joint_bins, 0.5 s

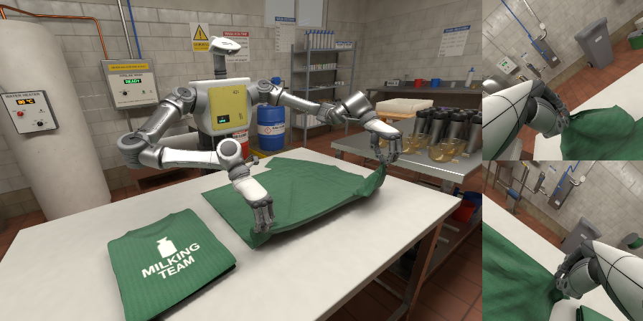R joints 52 53 -62 103 28 -62 69, 742 -232 906, 16 0 -99, 99 2 16, 0, tips 18 45 132, 26 59 135, 6 59 135, -11 54 131. L joints 53 47 -44 96 34 -72 52, 791 257 993, 16 1 -99, -99 -2 -16, 0, tips 18 -47 132, 24 -62 135, 6 -60 135, -11 -57 131. Torso joints 715. Base. Camera 1156 -512 1308, -82 44 -37, 50 86 -7

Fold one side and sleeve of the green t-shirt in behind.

126 130 129 133 125 126 130 0 128 128 129 128 128 128 128 128 128 128 128 128 124 133 130 140 126 124 133 0 128 128 128 128 128 128 128 128 128 128 128 128 128 128 128 128
